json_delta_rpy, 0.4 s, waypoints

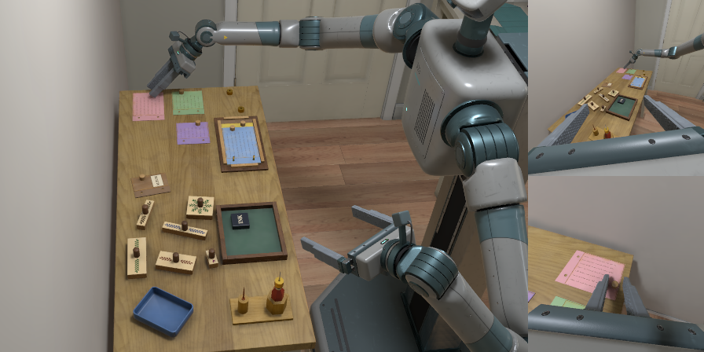R 783 -568 22, 68 12 -72, 18 -98 0, 33. L 409 338 328, 45 -79 -40, -85 -52 5, 128. Base. Camera 719 1203 1319, -13 -71 -69, -99 13 6

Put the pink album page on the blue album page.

{"right": {"position": {"x": -0.3, "y": 0.2, "z": -0.5}, "rotation": {"roll": -0.2, "pitch": 0.1, "yaw": -0.4}, "grip": 0.22}, "left": {"position": {"x": -0.6, "y": 0.5, "z": 0.0}}}
